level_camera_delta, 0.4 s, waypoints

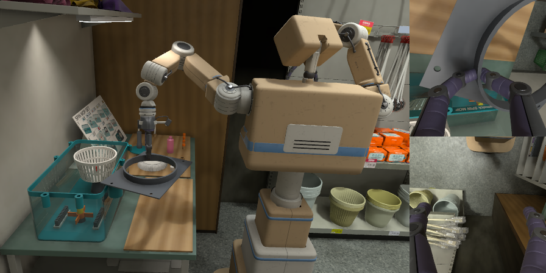R 489 237 1428, 0 100 0, -100 0 -4, 126, tips 0 -74 146, 0 74 147. L -175 480 988, 7 97 -25, 24 -26 -93, 0, tips 0 7 145, 0 -6 145. Base. Camera 711, 3 37 93, 100 -7 0

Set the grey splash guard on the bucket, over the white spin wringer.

R500500500 L474494525500550499500t500467476i500543464 B500500500
